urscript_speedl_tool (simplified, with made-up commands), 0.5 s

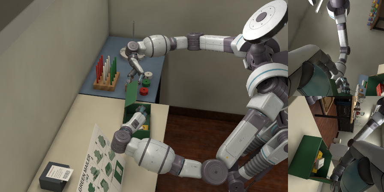R -43 1260 1786, -48 50 -72, 84 1 -55, 1, tips 21 47 152, 29 65 154, 6 71 153. L -10 1212 1422, -17 49 86, -69 56 -45, 62, tips 21 -16 154, 30 -99 154, 6 -99 154. Base. Camera 2243, 2 60 80, 100 -3 0

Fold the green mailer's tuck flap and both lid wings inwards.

right: speedl(in_tool([0.000, 0.000, 0.000, 0.00, 0.00, 0.00]), a=5)
right: rq_move(255)
right: set_thumb([0.000, 0.000, 0.000])
right: set_index([0.000, 0.000, 0.000])
right: set_middle([0.000, 0.000, 0.000])
left: speedl(in_tool([-0.004, 0.015, -0.003, -0.11, -0.04, 0.26]), a=5)
left: rq_move(135)
left: set_thumb([0.000, -0.008, -0.002])
left: set_index([0.000, 0.010, 0.000])
left: set_middle([0.000, 0.010, 0.000])
set_base([0.000, 0.000, 0.000])
